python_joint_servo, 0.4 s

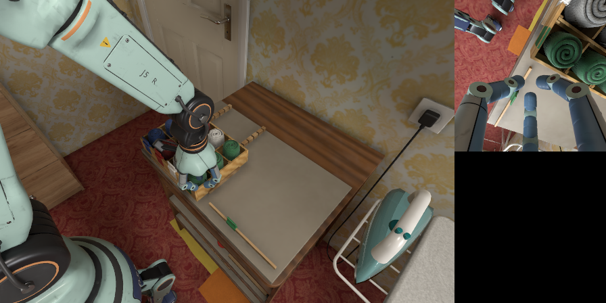R joints -9 4 135 -1 32 1, 302 51 139, 0 1 -100, 99 16 0, 18, tips 0 -17 147, 15 9 147, -14 9 147. Torso joints 262. Base. Camera 169 -284 684, 35 54 -77, 83 -56 -1
arm.servo_j([-0.154, 0.072, 2.364, -0.026, 0.555, 0.011])
arm.gripper.move(0.018)
arm.move_thumb(0.000, -0.017, 0.147)
arm.move_index(0.015, 0.009, 0.147)
arm.move_middle(-0.014, 0.009, 0.147)
torso.move(0.262)
base.move(0.000, 0.000, 0.000)

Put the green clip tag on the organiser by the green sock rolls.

arm.servo_j([0.084, 0.153, 2.306, 0.028, 0.533, -0.261])
arm.gripper.move(0.019)
arm.move_middle(-0.014, 0.009, 0.146)
